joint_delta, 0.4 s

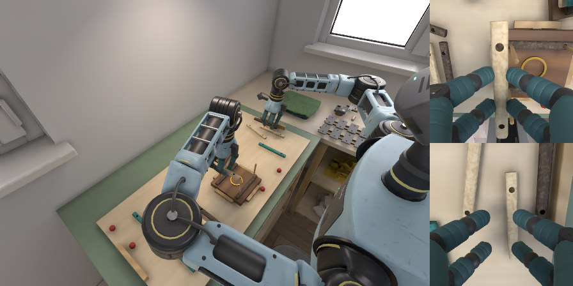R joints 96 71 -95 98 -88 90 -60, 470 -374 75, 0 1 -100, -5 -100 -1, 20, tips 19 -18 131, 19 19 131, -19 18 131, -19 -18 131. L joints 101 23 -88 96 -79 95 -16, 440 33 154, 0 1 -100, 0 -100 -1, 8, tips 18 11 131, 19 -13 131, -19 -12 131, -19 12 131. Torso joints 551. Base. Camera 174 390 681, 47 -56 -69, -77 -64 -1

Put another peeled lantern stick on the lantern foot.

R492512499487492491440499t500500500i500500500m500500500r500500500 L500500501500500499500492t500488495i500520491m500520491r500480491 B500500500
